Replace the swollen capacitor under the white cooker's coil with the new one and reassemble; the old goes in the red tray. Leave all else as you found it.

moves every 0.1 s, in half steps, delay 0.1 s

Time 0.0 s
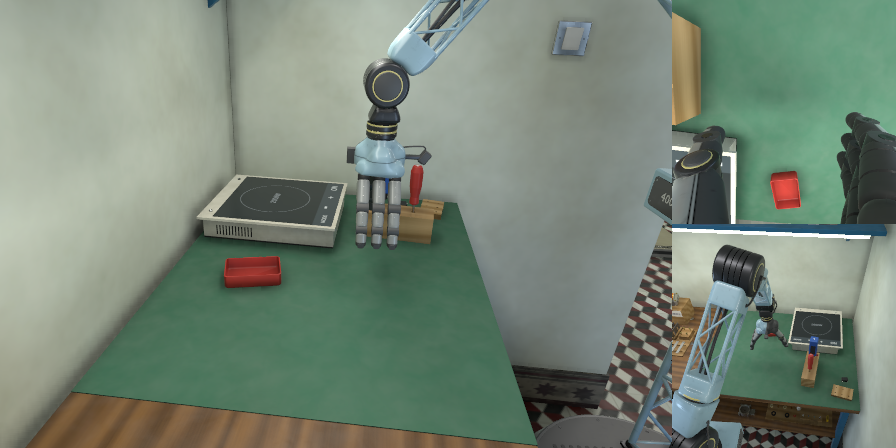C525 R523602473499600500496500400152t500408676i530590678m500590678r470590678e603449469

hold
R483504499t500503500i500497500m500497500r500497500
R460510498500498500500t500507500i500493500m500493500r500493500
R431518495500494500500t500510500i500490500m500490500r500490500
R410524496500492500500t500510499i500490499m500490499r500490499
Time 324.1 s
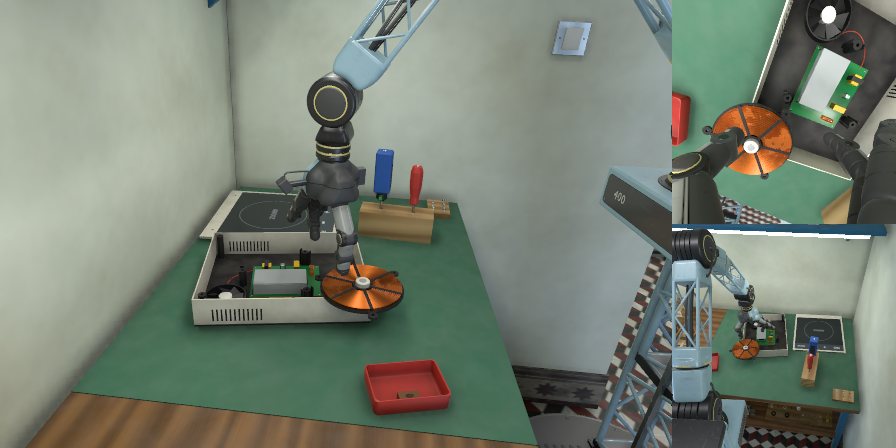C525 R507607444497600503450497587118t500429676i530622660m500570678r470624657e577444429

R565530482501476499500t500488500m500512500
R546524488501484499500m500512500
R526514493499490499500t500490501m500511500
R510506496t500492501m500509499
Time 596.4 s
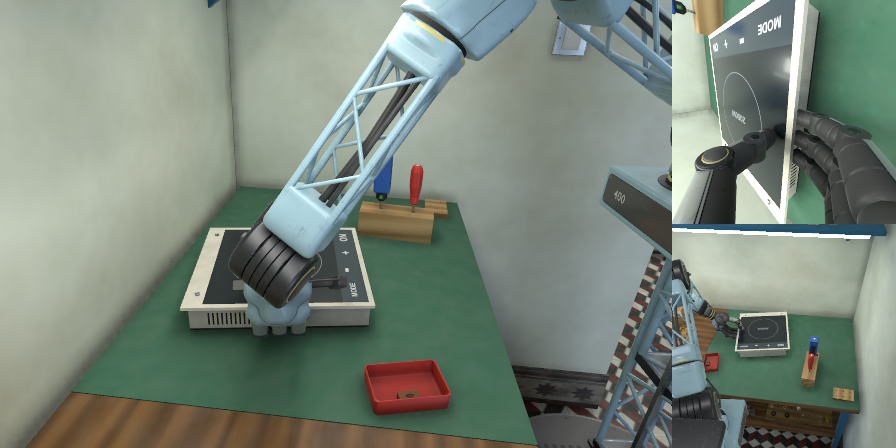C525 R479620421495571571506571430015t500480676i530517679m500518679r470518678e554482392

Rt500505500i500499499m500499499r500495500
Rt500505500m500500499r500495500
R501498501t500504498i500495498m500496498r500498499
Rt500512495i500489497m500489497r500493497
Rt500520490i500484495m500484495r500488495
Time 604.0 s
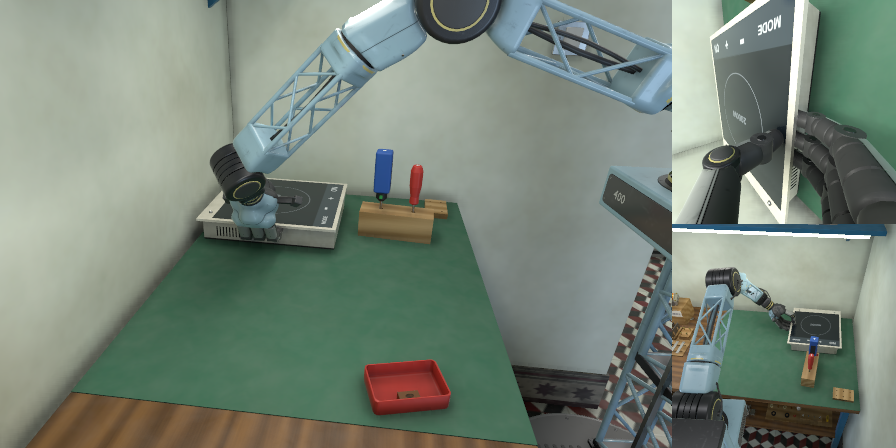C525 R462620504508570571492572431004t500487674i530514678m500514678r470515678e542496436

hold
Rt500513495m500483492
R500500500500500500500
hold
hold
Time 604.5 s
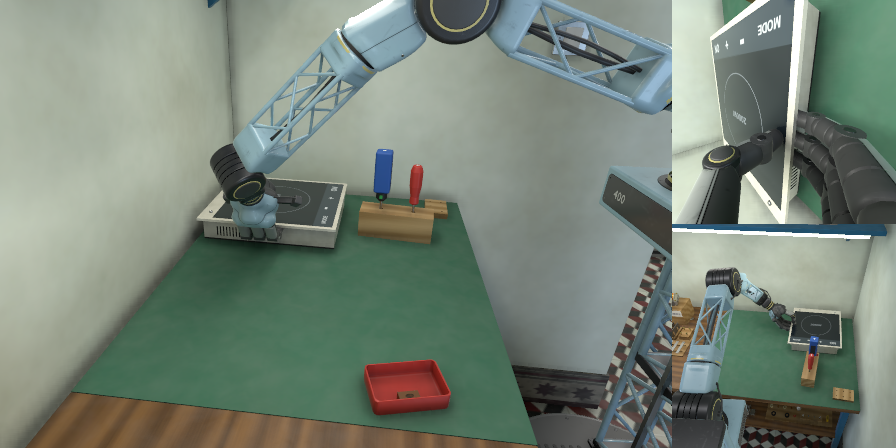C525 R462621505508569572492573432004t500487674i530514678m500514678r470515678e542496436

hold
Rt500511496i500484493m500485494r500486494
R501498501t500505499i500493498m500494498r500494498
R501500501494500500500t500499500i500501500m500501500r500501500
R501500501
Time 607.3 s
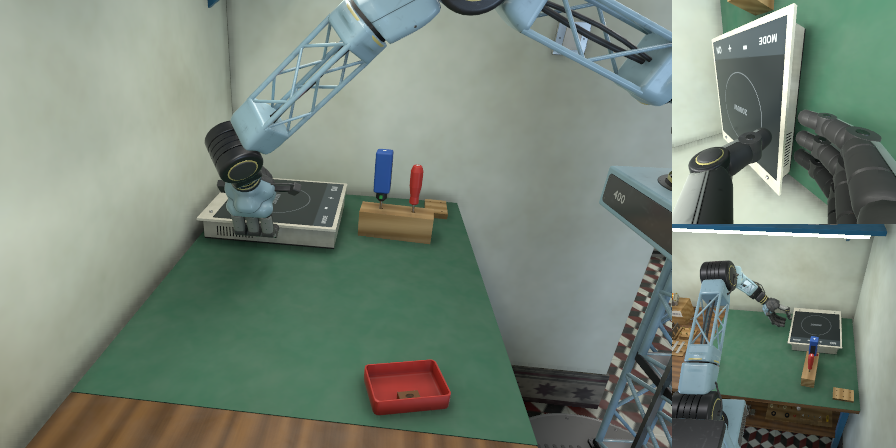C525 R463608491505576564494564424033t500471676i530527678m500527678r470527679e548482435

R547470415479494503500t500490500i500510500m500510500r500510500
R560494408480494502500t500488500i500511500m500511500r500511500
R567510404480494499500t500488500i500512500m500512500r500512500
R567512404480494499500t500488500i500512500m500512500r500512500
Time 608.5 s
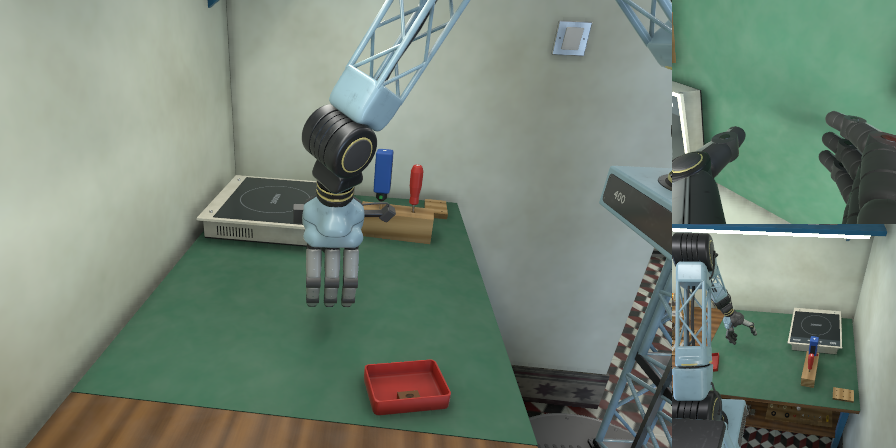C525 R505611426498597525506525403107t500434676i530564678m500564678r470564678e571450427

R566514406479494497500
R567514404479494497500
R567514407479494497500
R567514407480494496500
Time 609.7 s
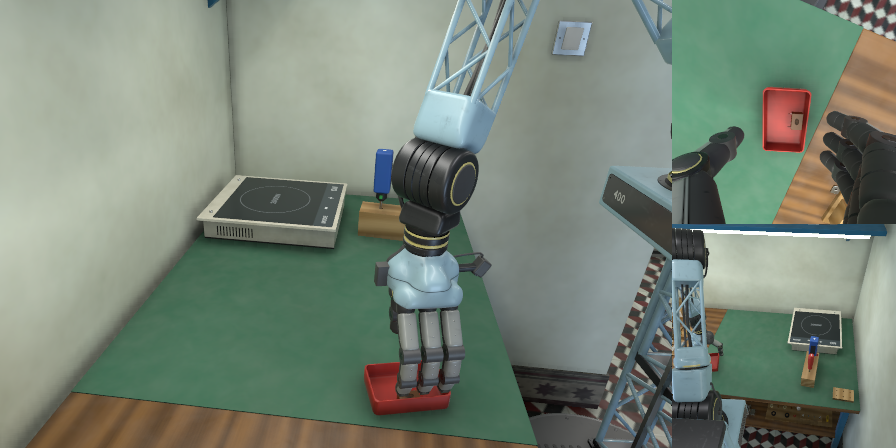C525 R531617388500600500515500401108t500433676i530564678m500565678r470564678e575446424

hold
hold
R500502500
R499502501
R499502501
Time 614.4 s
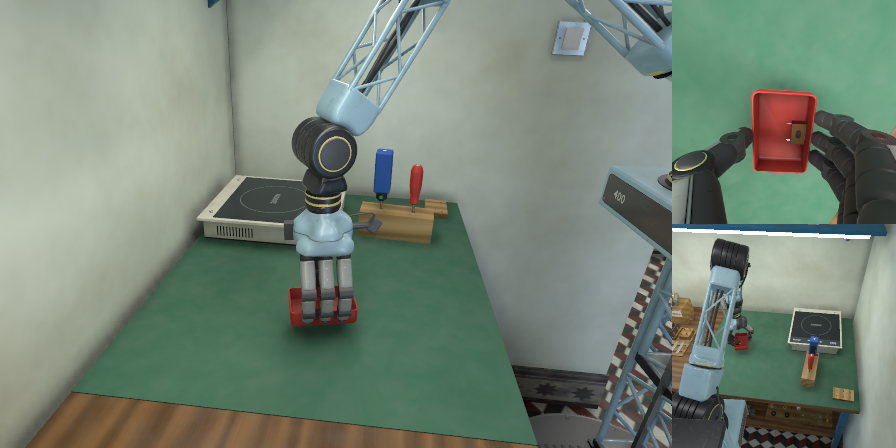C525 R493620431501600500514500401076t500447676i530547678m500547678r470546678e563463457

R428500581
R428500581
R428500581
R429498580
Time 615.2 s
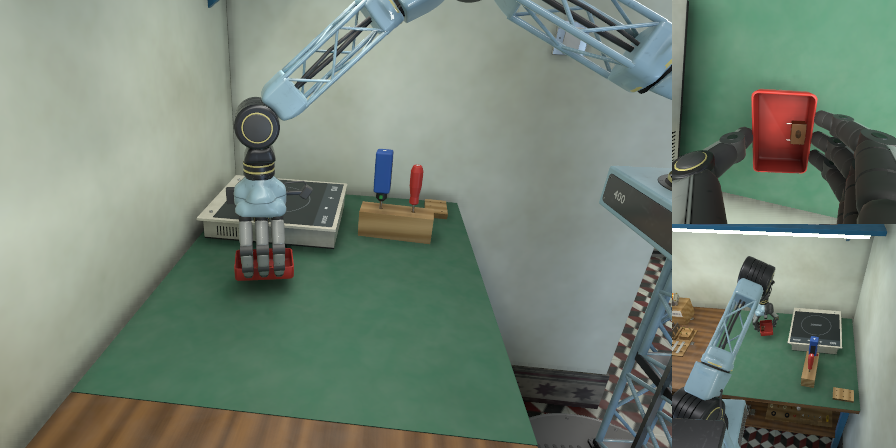C525 R463620466501600500515500401076t500447676i530547678m500546678r470546678e555484474

R480538523
R493544507
R499540499e491526505
R500528500
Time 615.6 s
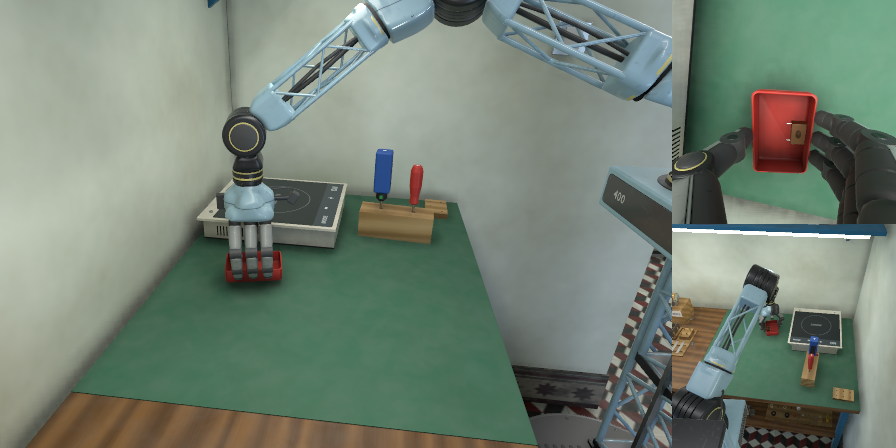C525 R459630470501600500515500401076t500447676i530547678m500546678r470546678e552492476

R503516500
hold
hold
hold
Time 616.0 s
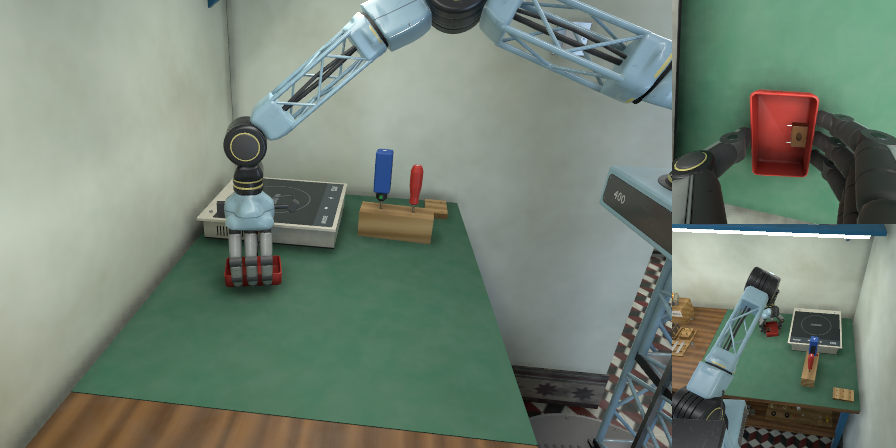C525 R459631470500600500515500401076t500447676i530547678m500546678r470546678e552493476

R500500500
hold
hold
hold
R500500500
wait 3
Rt500505500i500498500m500498500r500498500
R500502500t500501500i500499500m500499500r500499500
R503504500t500499500i500501500m500501500r500501500
hold
Rt500499500i500501500m500501500r500501500
Rt500499500i500502500m500502500r500502500
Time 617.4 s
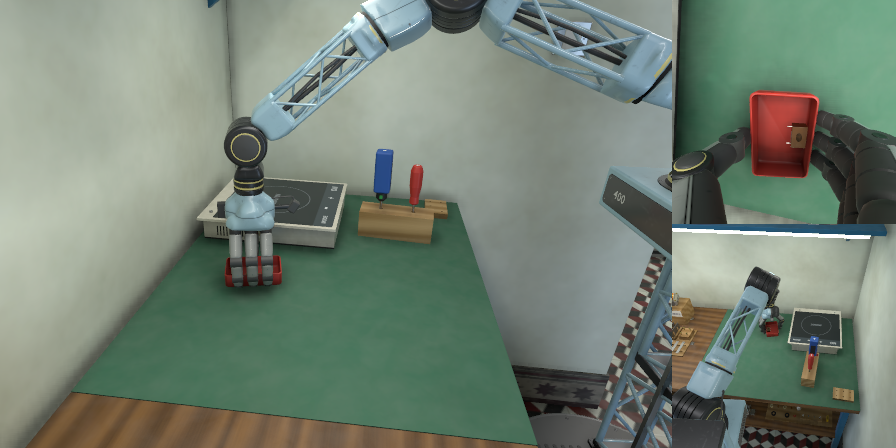C525 R459632470500600500515500401079t500446676i530548678m500548678r470547678e552493476

Rt500496500i500504500m500504500r500504500
Rt500492500i500509500m500509500r500509500
Rt500490500i500511500m500511500r500512500
Ri500510500m500510500r500510500
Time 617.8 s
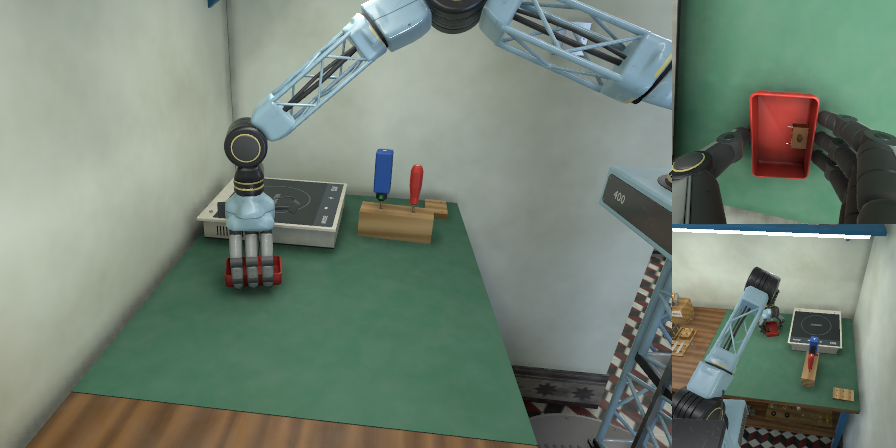C525 R459632470500600500515500401093t500439676i530556678m500555678r470555678e552493476

Rt500496500
Rt500499500
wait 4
R500498500
hold
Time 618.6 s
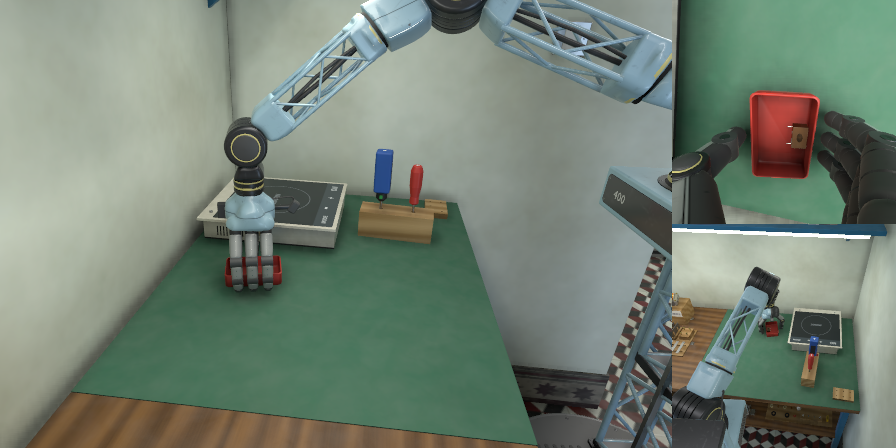C525 R459631470500600500515500401102t500436676i530561678m500561678r470561678e552493476

R500492500
R500468500
R503442497t500499500i500501500m500502500r500502500
R509422492t500496500i500504500m500505500r500505500
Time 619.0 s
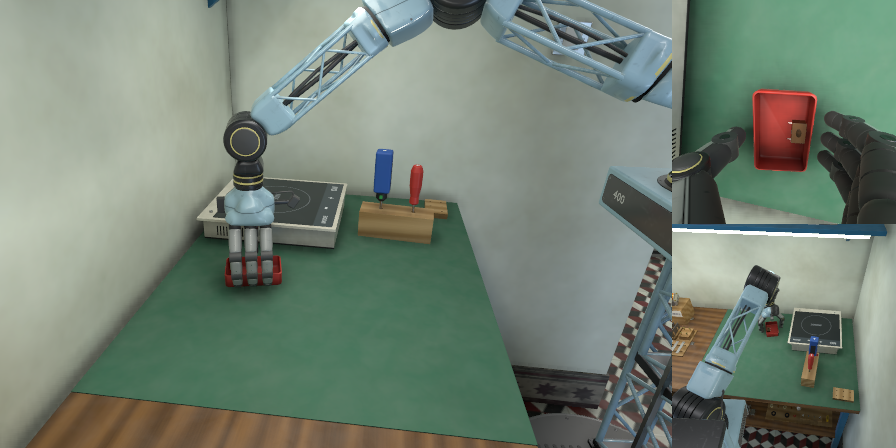C525 R459625470500600500515500401102t500436676i530561678m500561678r470561678e554489476

R519414483t500499500i500501500m500501500r500502500
R534418464t500496500i500504500m500504500r500504500
R551430443t500494500i500506500m500506500r500506500
R562444428t500490500i500510500m500509500r500509500
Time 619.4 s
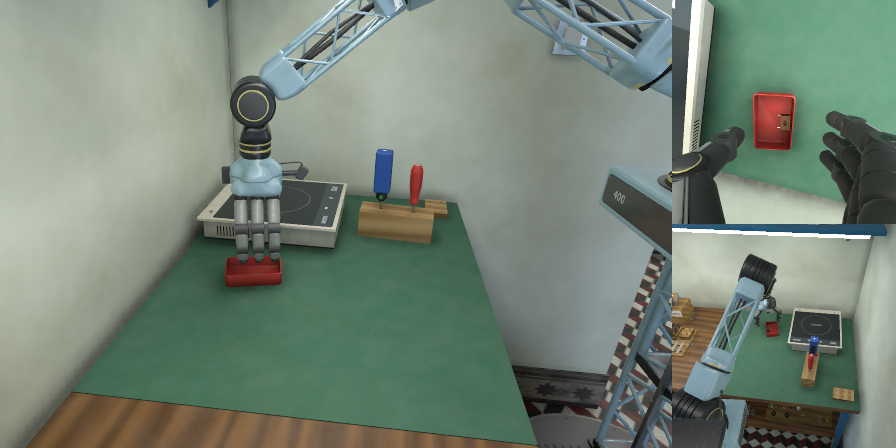C525 R466608463500600500515500401110t500432676i530566679m500566678r470566678e561472472

R568452420t500488500i500511500m500511500r500511500
R571456417t500488500i500511500m500511500r500511500
R571456417t500490500
R570458416
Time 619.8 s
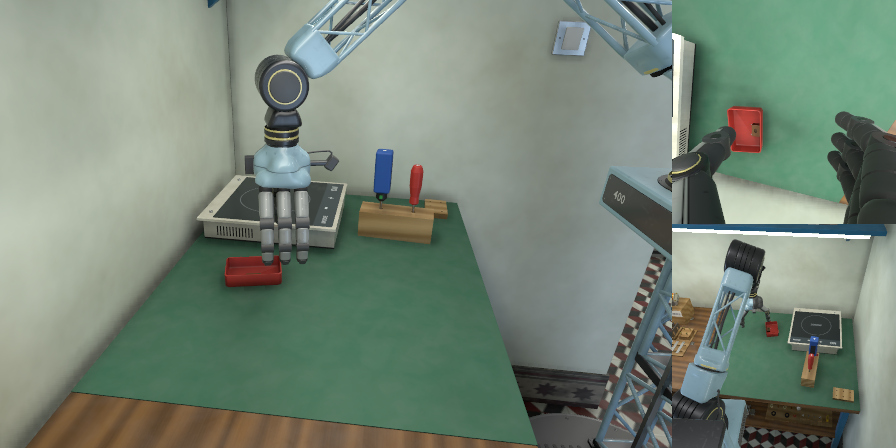C525 R481598445499600501515501401137t500419676i530579679m500579678r470579678e571456464

R571458414t500498500
R571458417
R568458420
R560462427
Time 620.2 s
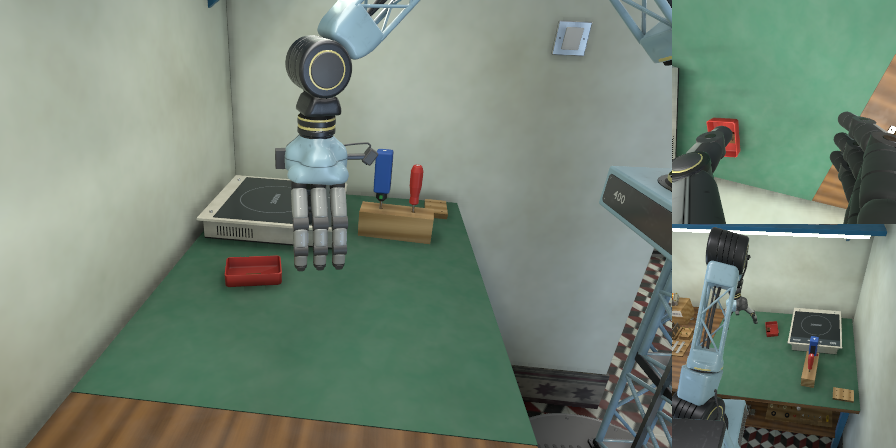C525 R498587425499600500514501401140t500417676i530580679m500580678r470580678e581444454

R551468438
R538476455
R526484472
R512494486
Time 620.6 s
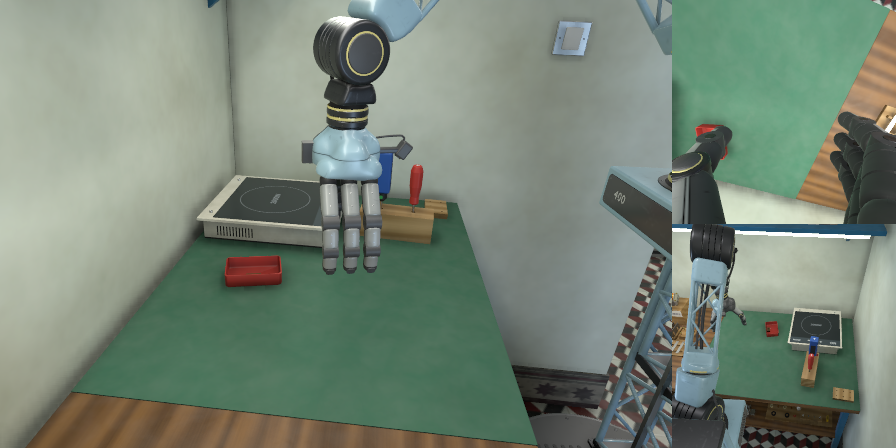C525 R505583416500600500514500401140t500417676i530580679m500580678r470580678e587438449

hold
hold
hold
hold
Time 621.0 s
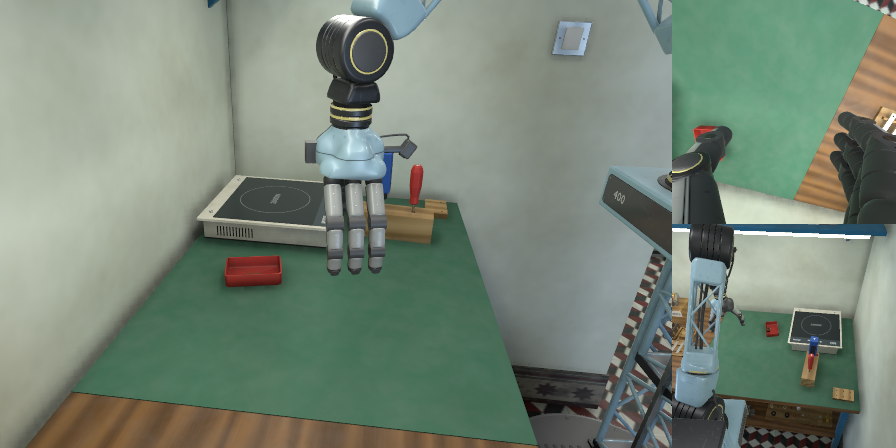C525 R505583416500600500514500401140t500417676i530580679m500580678r470580678e587438449

hold
R500500500
hold
hold
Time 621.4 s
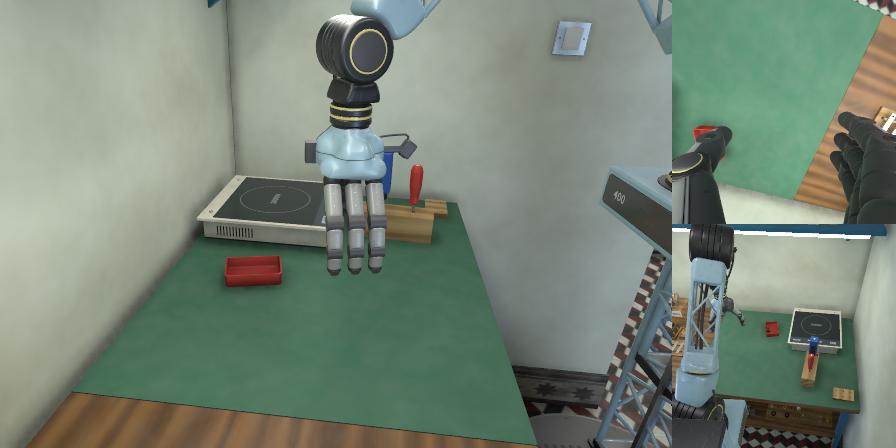C525 R505583416500600500514500401140t500417676i530580679m500580678r470580678e587438449

hold
hold
hold
hold
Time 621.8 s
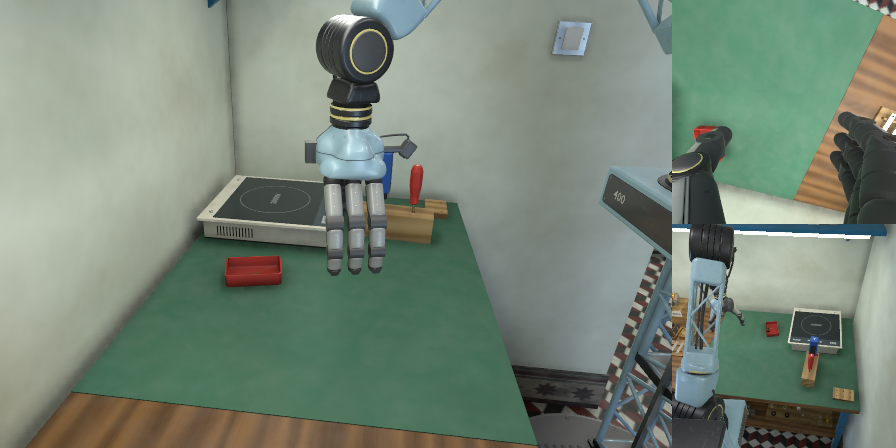C525 R505583416500600500514500401140t500417676i530580679m500580678r470580678e587438449

done
